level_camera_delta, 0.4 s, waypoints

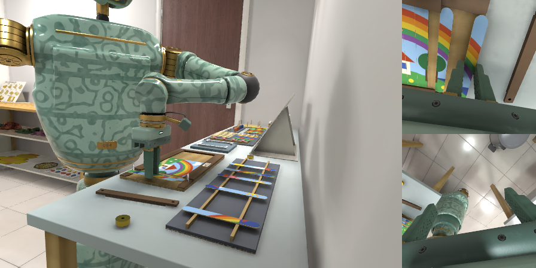R -420 -84 245, 0 100 0, -88 0 -48, 110. L -118 206 600, 0 100 0, -37 0 -93, 17. Base. Camera 240, 1 16 99, 100 -5 0

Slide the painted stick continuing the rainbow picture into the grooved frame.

R500500500 L499513500500500500495 B500500500
